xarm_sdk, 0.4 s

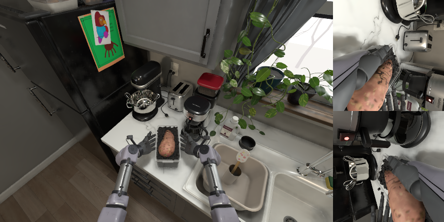R 704 -49 1097, 34 93 10, 62 -15 -77, 31, tips 56 104 74, 30 143 97, 5 156 99, -21 150 91, -45 126 80. L 705 33 1099, 35 -93 10, -62 -15 77, 30, tips 56 -104 75, 30 -143 97, 5 -155 99, -21 -149 91, -45 -126 80. Base. Head 0 46. Camera 240 0 1794, 69 0 -72, 0 -100 0
right.set_servo_cartesian([704.4, -48.6, 1097.4, -82.5, -39.2, -25.0])
right.set_gripper_position(272)
right.move_thumb(55.6, 103.7, 74.1)
right.move_index(30.3, 143.3, 97.0)
right.move_middle(5.0, 155.6, 99.1)
right.move_ring(-20.7, 149.7, 91.3)
right.move_little(-45.2, 125.9, 80.0)
left.set_servo_cartesian([705.2, 32.7, 1099.2, 82.6, -39.2, 25.2])
left.set_gripper_position(269)
left.move_thumb(55.5, -103.9, 74.6)
left.move_index(30.3, -143.2, 97.3)
left.move_middle(5.0, -155.4, 99.0)
left.move_ring(-20.6, -149.1, 91.4)
left.move_little(-45.3, -126.5, 79.6)
base.move(0.0, 0.0, 0.0)
head.move(0.1, 46.0)

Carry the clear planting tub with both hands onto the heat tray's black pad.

right.set_servo_cartesian([701.6, -24.4, 1098.4, -78.8, -37.6, -26.5])
right.set_gripper_position(257)
right.move_thumb(56.2, 103.5, 74.1)
right.move_index(29.9, 143.1, 97.3)
right.move_middle(5.0, 152.4, 103.0)
right.move_ring(-19.7, 143.6, 98.5)
right.move_little(-44.3, 122.1, 84.8)
left.set_servo_cartesian([702.4, 8.4, 1100.0, 79.0, -37.7, 26.6])
left.set_gripper_position(259)
left.move_thumb(56.2, -103.9, 74.5)
left.move_index(29.9, -143.1, 97.1)
left.move_middle(5.0, -151.7, 103.9)
left.move_ring(-19.6, -143.6, 99.0)
left.move_little(-43.6, -119.1, 88.0)
base.move(0.2, 0.0, 0.0)
